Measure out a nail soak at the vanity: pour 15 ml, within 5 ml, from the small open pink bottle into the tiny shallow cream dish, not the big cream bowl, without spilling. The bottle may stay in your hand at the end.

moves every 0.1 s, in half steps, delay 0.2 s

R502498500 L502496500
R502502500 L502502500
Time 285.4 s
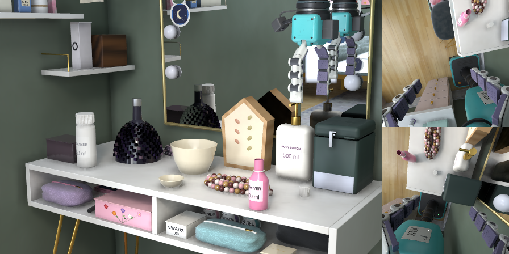C511 R598536602500600500558500582116e684432557 L558538515500600500558500582116e646431478

R502514500e498518502 L502514500e496518502
R502532500e498536500 L502532500e498536500
R502550498e496550502 L502550500e496550502
R502558498e494554502 L502558498e492552503
R502558498e494552502 L502558498e492552503
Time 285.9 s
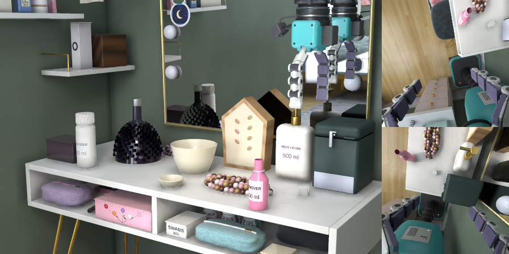C511 R598541602500600500558500582116e684437558 L558543515500600500558500582116e645436478

R502550500e496552502 L502550498e496552502
R502548500e498552502 L504548500e498552500
R504546500e498552500 L504546500e498552500
R504546500e498552500 L504546500e498552500
R502536500e504552498 L502536500e504552498
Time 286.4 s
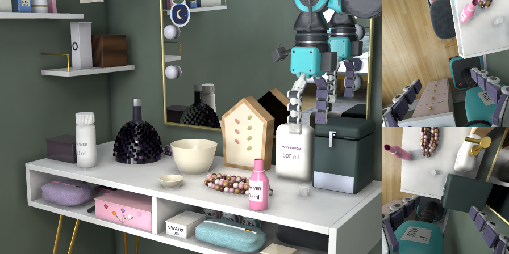C511 R598553602500600500558500582116e683448558 L558555515500600500558500582116e645447478

R502520500e502536500 L502522500e504536498
hold
hold
hold
hold
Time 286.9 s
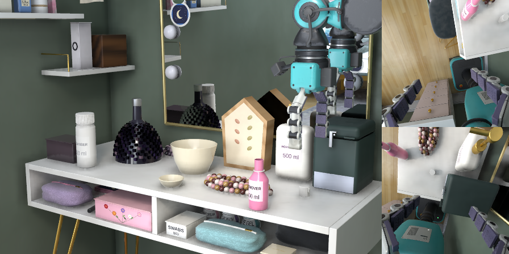C511 R598558602500600500558500582116e684455557 L558560515500600500558500582116e646454478

hold
hold
L498500506504506504480
L493506517510514505500
L488510529515522509500
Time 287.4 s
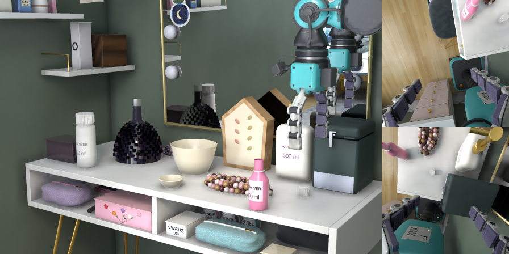C511 R598558602500600500558500582116e684455557 L558561516500600500558500581116e646453478

L483514537519528513500
L478516548525534514500
R502498500 L473518558530540518500
L467520569534544519500
L464522575534548521500
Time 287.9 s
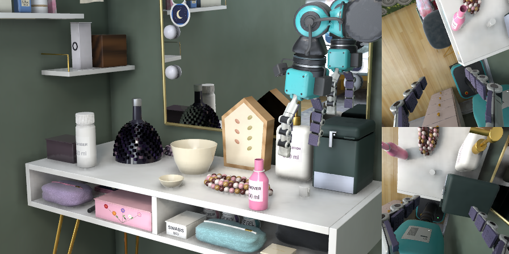C511 R598558602500600500558500582116e684455557 L555564523494599514573495569096e644453478

L462526581536550521500
L461528583536550521500
L465534583536546519500
L470538579533544517500
L478544572529538516500
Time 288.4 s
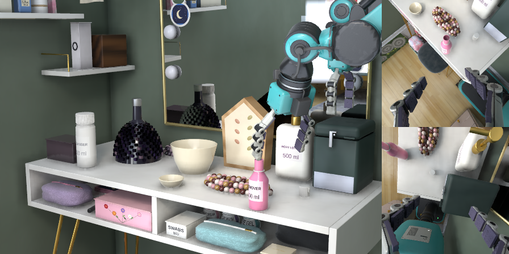C511 R598558602500600500558500582116e684455557 L545571542490589544594494534096e630456484

L483544564525532514500
L490542553519524511500
L495536541513518507500
L498524526506512506500
hold
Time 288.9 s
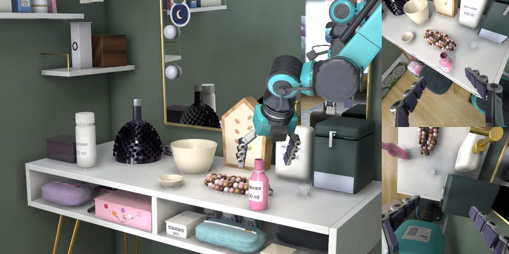C511 R598558602500600500558500582116e684455557 L542581555494580560599499511096e612462491

hold
hold
hold
hold
L502496498
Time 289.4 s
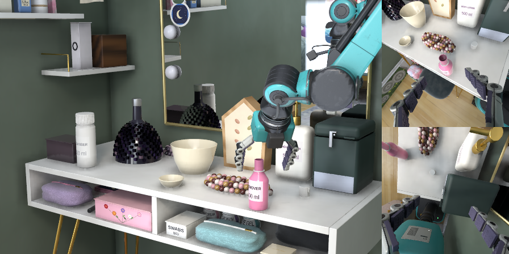C511 R598558602500600500558500582116e684455557 L541582556495579561600501508096e610463492

L504494498
hold
hold
hold
L503510510500500500489
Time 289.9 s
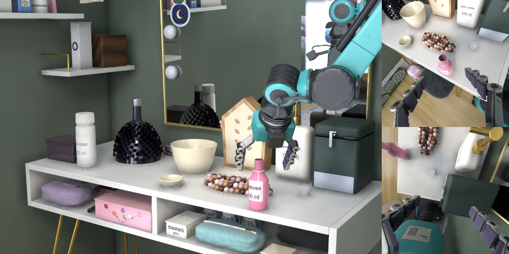C511 R598558602500600500558500582116e684455557 L542582556495579561600501508096e611463492

L504524520
L502538530
L503546538
L501550540
L501552540
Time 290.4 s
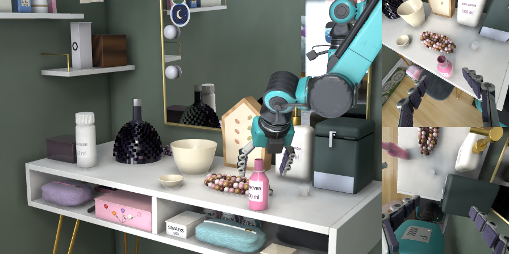C511 R598558602500600500558500582116e684455557 L542587560495579561600501508085e607465494

L499546536
L499538532
L500528524
L501520518
hold
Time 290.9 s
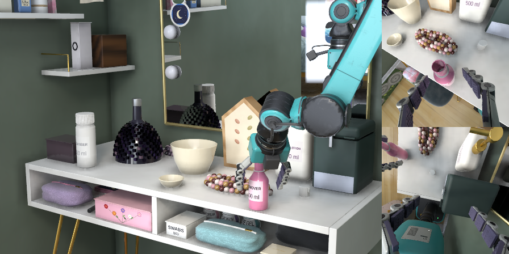C511 R598558602500600500558500582116e684455557 L541597568495579561600500508085e599472501

hold
hold
L500498500500500500460
L500498500500500500460
L500498500500500500460
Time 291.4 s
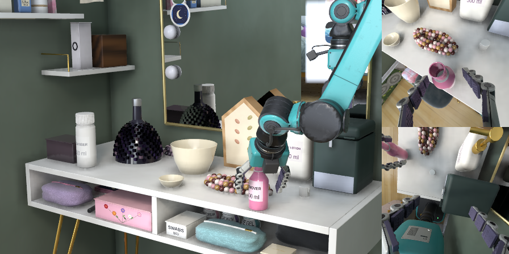C511 R598558602500600500558500582116e684455557 L541600570495579561600501508085e597474503

L502496500500500500460
L502496500500500500471
hold
hold
hold
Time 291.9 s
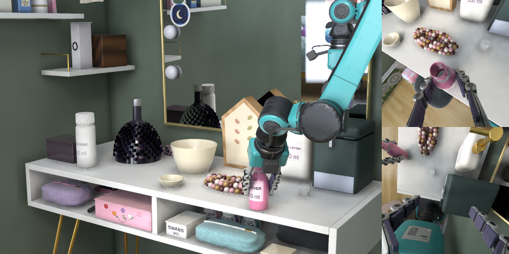C511 R598558602500600500558500582116e684455557 L541600570495579561600500508046e597474504

hold
hold
L500486500
L496474502
L485462509
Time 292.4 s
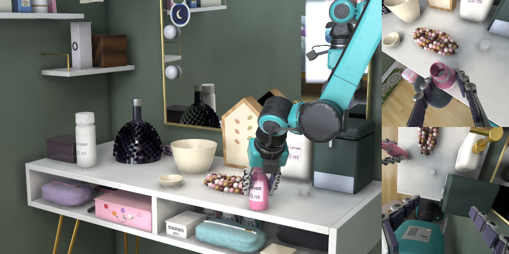C511 R598558602500600500558500582116e684455557 L541600570495579561600500508046e597474504

L473458518
L456460530500502504500
L443462539497504508500
L429468546493510517500
L422472550488514523500
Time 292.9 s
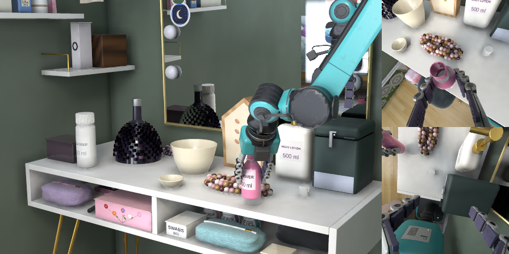C511 R598558602500600500558500582116e684455557 L535593573495579561600501507046e599472502

L420478551484518531500
L422482550483520535500
L426486548481520538500
L427488546481520538500
L431490544481520536500
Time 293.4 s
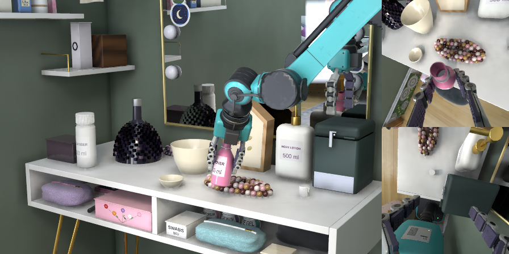C511 R598558602500600500558500582116e684455557 L517588585485584552597522492046e597476508

L433490541481520536500
L435492539481522538500
L437494537481522538500
L439494539481522538500
L439494539481522536500
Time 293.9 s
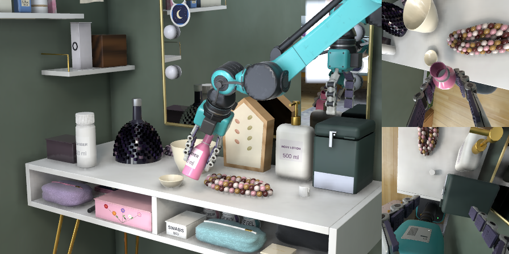C511 R598558602500600500558500582116e684455557 L503587593472585544587542474046e595480513

L439496537481522536500
L441498537481522538500
L443498537481520538500
L443498537481520538500
L441500537481520538500
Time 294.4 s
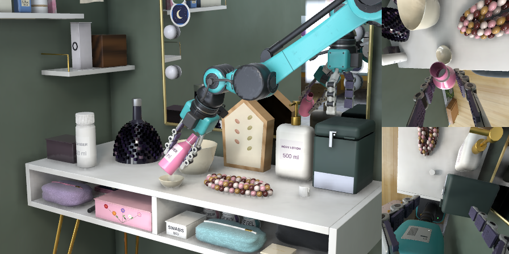C511 R598558602500600500558500582116e684455557 L489587603455581537566558452046e591489521

L443502535481522538500
L443504535481522536500
L446506532481520534500
L450508530482518530500
L456510528486516527500
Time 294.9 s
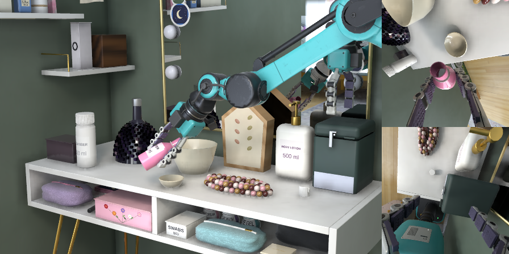C511 R598558602500600500558500582116e685455557 L477588610442574534543564436046e589497526

L460514525488514523500
L464518523492512521500
L469520518493508515500
L477518514
L489512507498502504500
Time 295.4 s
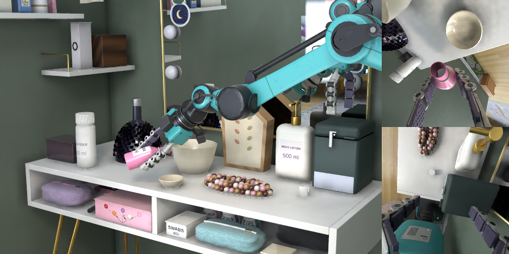C511 R598558602500600500558500582116e685455557 L468592616433566534524563426046e585509531

hold
hold
hold
hold
hold
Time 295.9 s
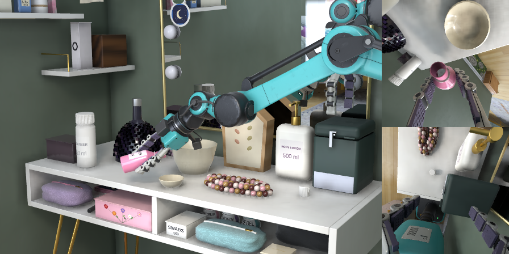C511 R598558602500600500558500582116e685455557 L465594617432565534522562425046e584515532

hold
hold
hold
L504502500500500504500
L508510499499500508500
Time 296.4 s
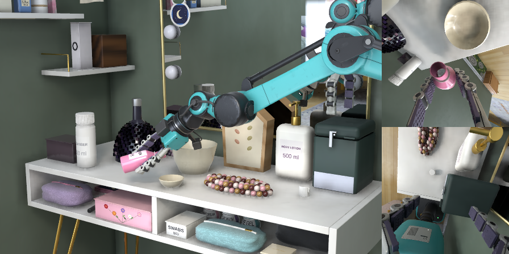C511 R598558602500600500558500582116e685455557 L465594617432565534522562425046e584515532

L512518499499500512500
L512520497499500514500
L512518497499500512500
L510514497499500512500
L508508497499500508500
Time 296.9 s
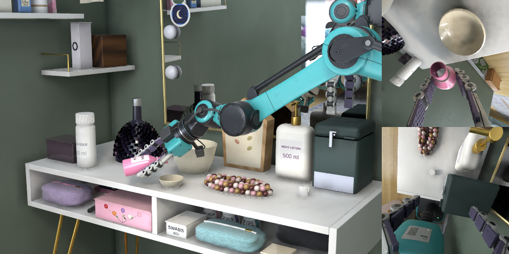C511 R598558602500600500558500582116e685455557 L467598617427560534517564425046e584515533

L504502500499500508500
hold
L502496500
hold
hold
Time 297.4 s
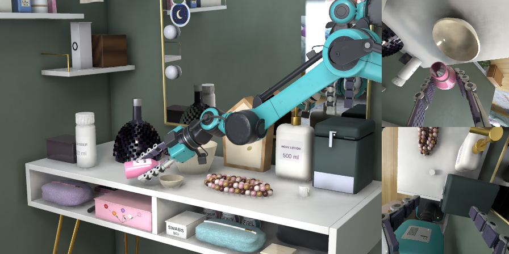C511 R598558602500600500558500582116e685455557 L468600617424556533514564424046e585516534

hold
hold
hold
hold
hold
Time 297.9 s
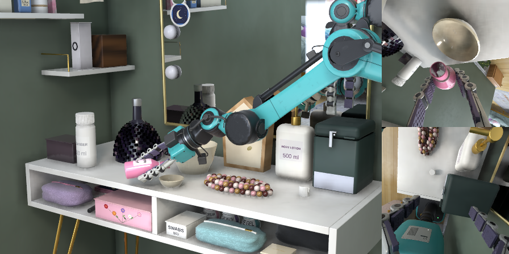C511 R598558602500600500558500582116e685455557 L468600617424556533514564424046e585516534

hold
L502496498500500502500
L502496498500500504500
hold
L502494500500500504500
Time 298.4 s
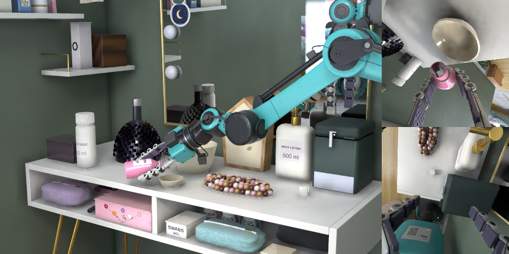C511 R598558602500600500558500582116e685455557 L468600617424555533513564424046e585516534

hold
hold
hold
hold
hold
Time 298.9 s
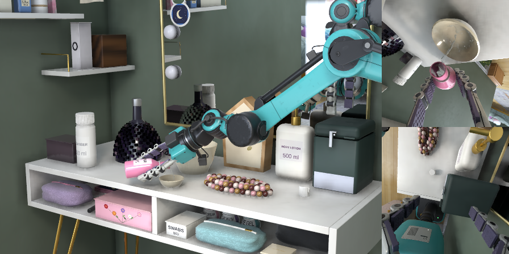C511 R598558602500600500558500582116e685455557 L468600617423554533512564424046e585516534

hold
hold
hold
hold
hold
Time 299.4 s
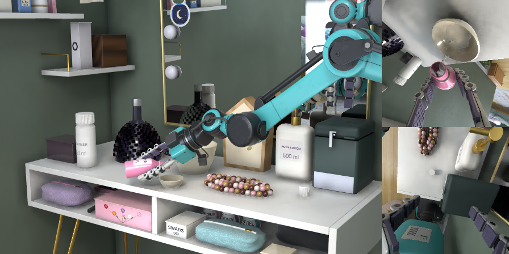C511 R598558602500600500558500582116e685455557 L468600617423554533512564424046e585516534

L502496498500500502500
L502496498500500504500
L502494498
L502494500498500504500
hold
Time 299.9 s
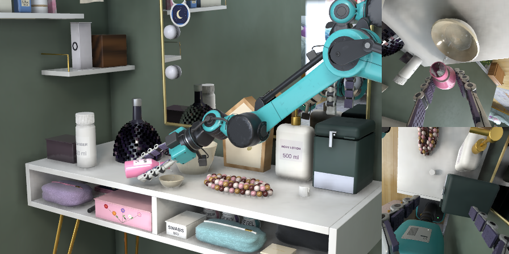C511 R598558602500600500558500582116e685455557 L468600617422553534511564424046e585516534

hold
hold
hold
hold
hold
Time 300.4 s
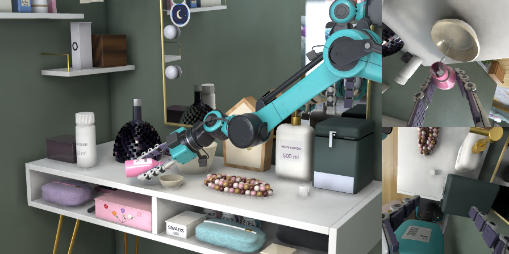C511 R598558602500600500558500582116e685455557 L468599617421552533510564424046e585516535

hold
hold
hold
hold
hold
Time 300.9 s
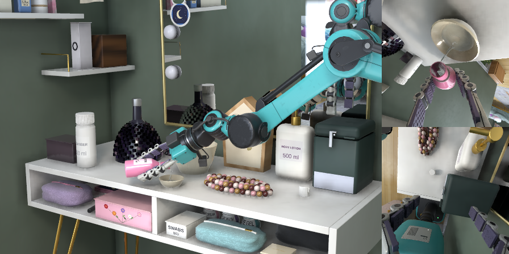C511 R598558602500600500558500582116e685455557 L468599617421552533510564424046e585516535

hold
hold
hold
hold
hold
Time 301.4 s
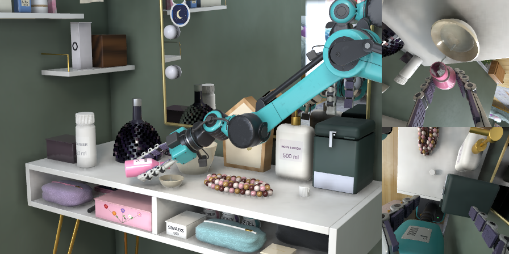C511 R598558602500600500558500582116e685455557 L468599617421552533510564424046e585516535

hold
hold
hold
L502498498502500496500
L500498498501500490500
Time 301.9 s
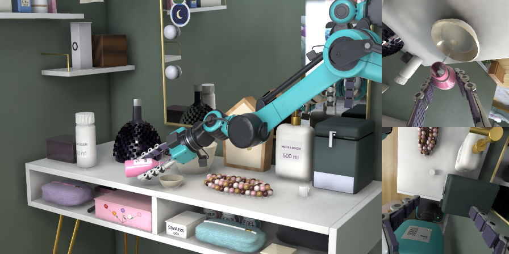C511 R598558602500600500558500582116e685455557 L468599617421552533510564424046e585516535

L500496498503500482500
L500492498502500480500
hold
hold
L504496500500500498500
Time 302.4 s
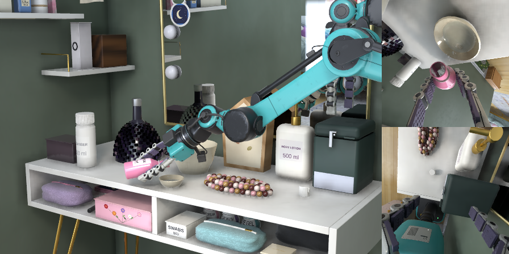C511 R598558602500600500558500582116e685455557 L467599617427559534517563425046e584516534

hold
hold
hold
hold
hold
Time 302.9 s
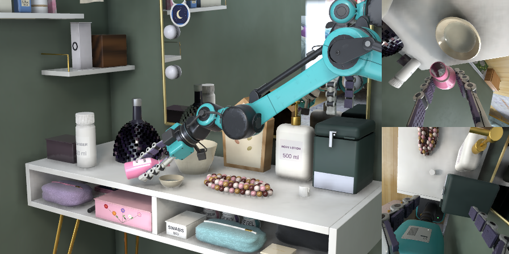C511 R598558602500600500558500582116e685455557 L468599617428561534518563424046e584515533

hold
hold
hold
L502490498504496496500
L502484498507494489500
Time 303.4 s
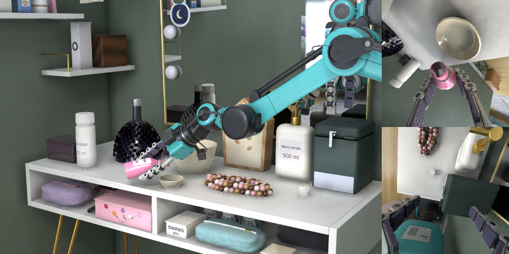C511 R598558602500600500558500582116e685455557 L468599617428561534518563424046e584515533

L502478498511490483500
L504476498512488479500
L506474496514486475500
L508470495516484471500
L509468493520482468500
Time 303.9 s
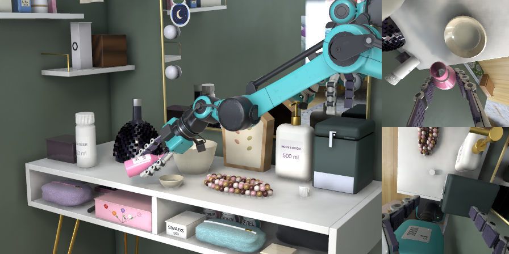C511 R598558602500600500558500582116e685455557 L468596617432566533529565430046e584514532

L511468491519480466500
L515470491521480466500
L517470489521480464500
L519472486521478464500
L521474484521478464500
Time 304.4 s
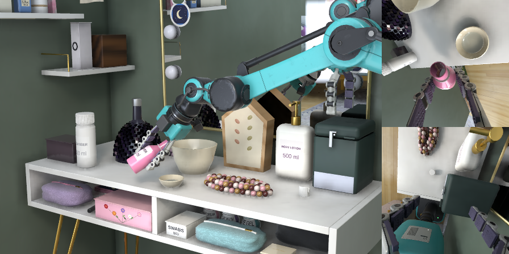C511 R598558602500600500558500582116e685455557 L471590616447577535556563447046e584510529

L523476484519480464500
L525478484519480464500
L527480482521480464500
L528482480521480464500
L532484477521480464500
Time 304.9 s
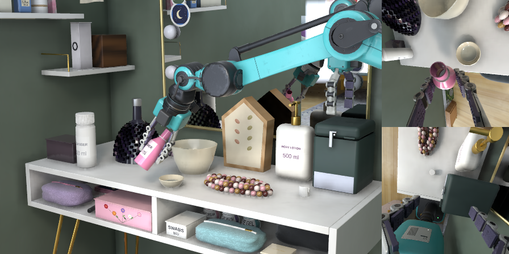C511 R598558602500600500558500582116e685455557 L475586612463584540579551467046e582506525

L532486475519480464500
L536488475521480464500
L538488475521480464500
L538490473519480464500
L540492471519480464500
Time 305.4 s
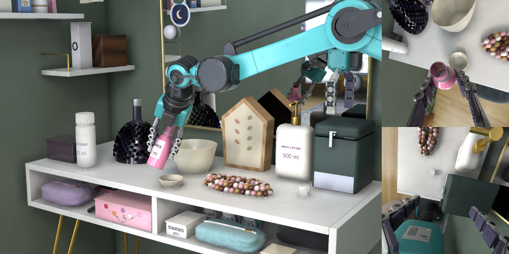C511 R598558602500600500558500582116e684455557 L481584608477585548593534485046e582502521

L538494471517482467500
L536496473516484471500
L532496477514486475500
L528496480512488479500
L523496482509490483500
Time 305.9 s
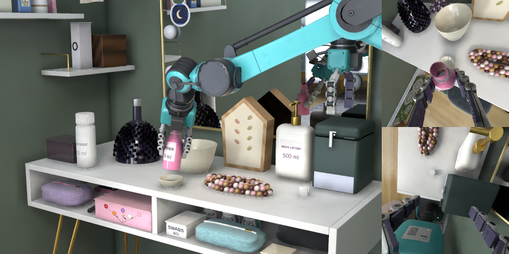C511 R598558602500600500558500582116e684455557 L490583602490581557599510503046e582496515

L517498487507494487500
L511498493503496492500
hold
hold
hold
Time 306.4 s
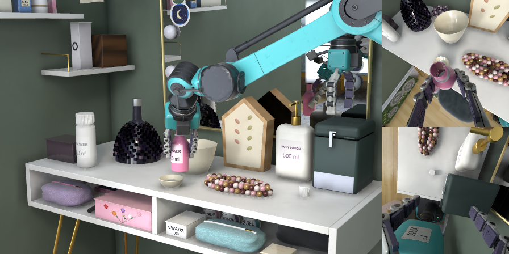C511 R598558602500600500558500582116e684455557 L493584599495579561600500508046e582494513

hold
hold
hold
hold
hold
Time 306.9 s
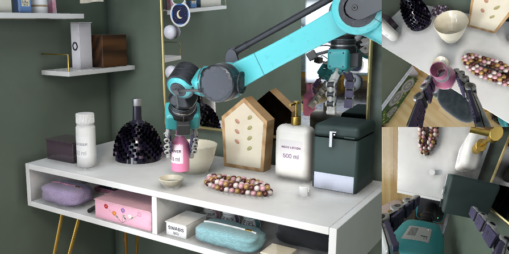C511 R598558602500600500558500582116e684455557 L493584599495579561600500508046e582494513

hold
hold
hold
hold
hold
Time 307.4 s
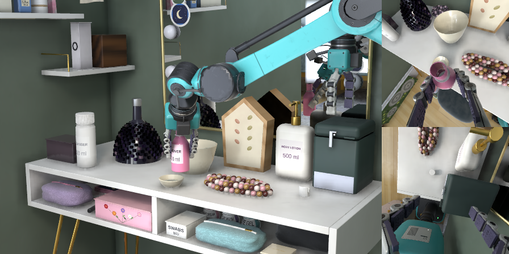C511 R598558602500600500558500582116e684455557 L493584599495579561600500508046e582494513

hold
hold
hold
hold
hold
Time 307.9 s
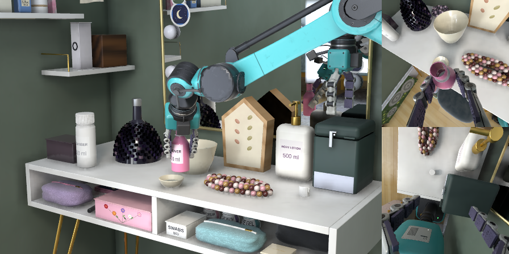C511 R598558602500600500558500582116e684455557 L493584599495579561600500508046e582494513

done
